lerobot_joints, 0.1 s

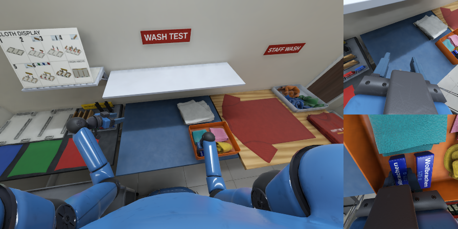R joints 9 -5 97 0 -92 -11, 402 -267 805, 0 0 -100, 3 -100 0, 36. L joints 26 12 115 45 -97 -46, 565 278 1095, 61 -48 -62, -62 -79 0, 58. Torso joints 752. Base. Head -6 52. Camera 105 -8 1671, 61 -7 -79, -11 -99 0
{"right_j1.pos": 9.1, "right_j2.pos": -4.8, "right_j3.pos": 97.2, "right_j4.pos": 0.1, "right_j5.pos": -92.3, "right_j6.pos": -10.8, "right_grip.pos": 38, "left_j1.pos": 26.1, "left_j2.pos": 12.4, "left_j3.pos": 115.4, "left_j4.pos": 45.2, "left_j5.pos": -96.6, "left_j6.pos": -45.7, "left_grip.pos": 62, "t1.pos": 752.3, "forward.pos": 0.0, "left.pos": 0.0, "turn_left.pos": 0.0, "pan.pos": -6.1, "tilt.pos": 51.9}

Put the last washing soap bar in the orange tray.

{"right_j1.pos": 9.1, "right_j2.pos": -4.7, "right_j3.pos": 96.8, "right_j4.pos": 0.1, "right_j5.pos": -92.1, "right_j6.pos": -10.8, "right_grip.pos": 54, "left_j1.pos": 26.1, "left_j2.pos": 12.4, "left_j3.pos": 115.3, "left_j4.pos": 45.2, "left_j5.pos": -96.6, "left_j6.pos": -45.7, "left_grip.pos": 62, "t1.pos": 752.2, "forward.pos": 0.0, "left.pos": 0.2, "turn_left.pos": 0.0, "pan.pos": -6.0, "tilt.pos": 52.0}
